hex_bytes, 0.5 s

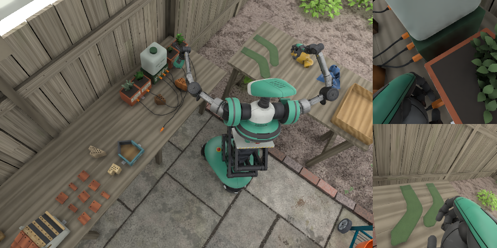R 893 1368 1225, -23 97 -1, -7 0 100, 17, tips 17 24 106, 17 70 108, 6 43 75, -10 40 66, -22 39 59. L 57 1645 1310, 11 87 48, 58 -45 68, 7, tips 16 -30 107, 18 -60 109, 6 -45 62, -10 -43 56, -22 -42 51. Base. Camera 1678, 7 91 42, 100 -8 0

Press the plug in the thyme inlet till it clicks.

800800800800800800D0D8008008008008008008008008008008008008008008007427FE811800800800E9C80D7E78008067FE7F380080888580281284D80D80E83A800800800
